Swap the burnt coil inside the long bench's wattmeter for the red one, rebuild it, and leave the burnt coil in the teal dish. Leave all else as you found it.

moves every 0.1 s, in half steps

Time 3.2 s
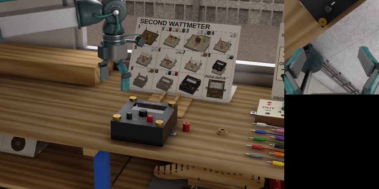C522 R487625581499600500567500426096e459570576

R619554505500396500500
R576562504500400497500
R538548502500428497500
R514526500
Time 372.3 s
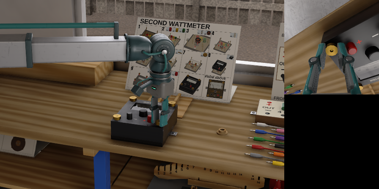C522 R517651580500600500438500578022e493594576

R501502499500558500500
R501502499500478500500
R503500500500410500500
R501500501500366500500
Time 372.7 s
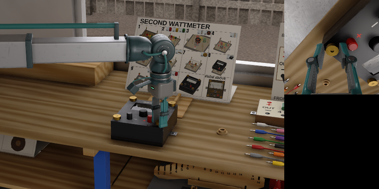C522 R518652580500600500443500582029e493594576

R500500500500350500500
R500500500500346500500
R500500500500344500500
R500500500500344500500
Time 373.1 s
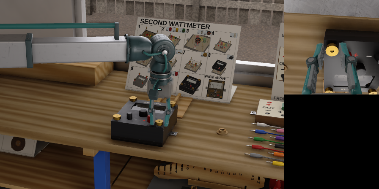C522 R518652580500600500400500510029e493594576

R500500500500344500500
R500500500500344500500
R500500500500344500500
R500500500500342500500
